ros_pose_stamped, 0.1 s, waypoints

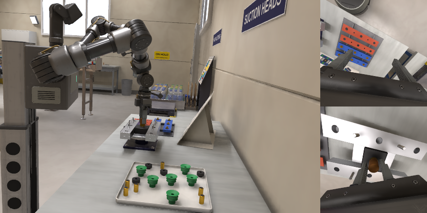R 480 -30 125, 0 0 -100, 23 -97 0, 34. L 462 433 325, 0 0 -100, 0 100 0, 110. Base. Camera 328 -1397 450, 17 97 -18, 98 -16 7
right_pose: {position: {x: 0.4803, y: -0.0299, z: 0.1254}, orientation: {x: 0.994, y: 0.113, z: -0.001, w: 0.001}}
right_gripper: {position: 0.0344}
left_pose: {position: {x: 0.4624, y: 0.4327, z: 0.3252}, orientation: {x: 0.000, y: -1.000, z: 0.000, w: 0.000}}
left_gripper: {position: 0.1100}
base: {forward: 0.0000, left: 0.0000, turn_left: 0.000}

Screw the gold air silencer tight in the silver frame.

right_pose: {position: {x: 0.4804, y: -0.0300, z: 0.1264}, orientation: {x: 0.925, y: 0.379, z: -0.001, w: 0.002}}
left_pose: {position: {x: 0.4628, y: 0.4326, z: 0.3249}, orientation: {x: 0.000, y: -1.000, z: 0.000, w: 0.000}}
